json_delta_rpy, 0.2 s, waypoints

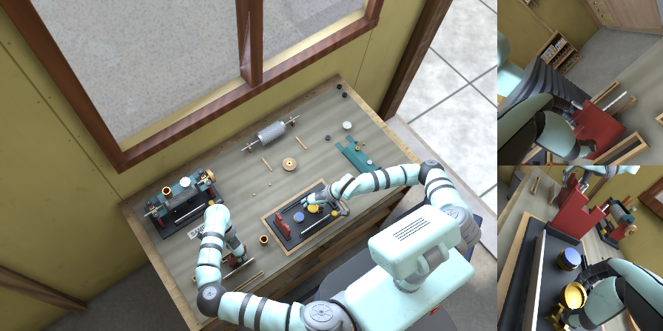R 412 -52 51, -1 2 -100, 62 78 1, 34, tips 14 17 104, 20 64 105, 6 63 105. L 416 284 84, 0 0 -100, 99 15 0, 21, tips 13 -22 105, 20 -56 105, 5 -56 105. Base. Camera 45 435 1609, 37 -22 -90, -55 -83 -3

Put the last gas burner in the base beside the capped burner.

{"right": {"position": {"x": -1.1, "y": -0.4, "z": -2.4}, "grip": 0.24, "thumb": {"thumb_x": 1.0, "thumb_y": 12.2, "thumb_z": -2.1}, "index": {"index_x": -0.9, "index_y": -7.0, "index_z": -1.0}, "middle": {"middle_x": -0.1, "middle_y": -4.8, "middle_z": -1.4}}, "left": {"position": {"x": 0.1, "y": 0.3, "z": -3.3}, "thumb": {"thumb_x": -0.4, "thumb_y": 0.1, "thumb_z": 0.4}, "index": {"index_x": -0.4, "index_y": -0.5, "index_z": 0.0}, "middle": {"middle_x": 0.1, "middle_y": -0.1, "middle_z": 0.0}}, "base": {"forward": -0.1, "left": -0.2, "turn_left": 0.0}}
